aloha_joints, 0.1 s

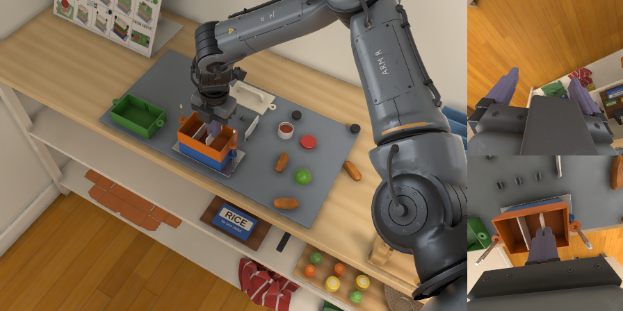R joints 34 114 -75 93 -50 18 38, 181 -717 969, 1 0 -100, -65 76 -1, 2. L joints 20 -6 -56 93 37 -113 21, 385 -75 891, 0 0 -100, 0 -100 0, 94. Torso joints 477. Base. Camera 360 -93 1794, -20 -53 -82, -95 32 2
[0.347, -0.099, -0.980, 1.617, 0.640, -1.967, 0.363, 1.00, 0.593, 1.986, -1.310, 1.624, -0.872, 0.309, 0.663, 0.02, 0.477, 0.000, 0.000, 0.000]

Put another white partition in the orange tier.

[0.347, -0.099, -0.979, 1.617, 0.639, -1.967, 0.363, 1.00, 0.593, 1.978, -1.320, 1.621, -0.860, 0.304, 0.665, 0.00, 0.477, 0.000, 0.000, 0.000]
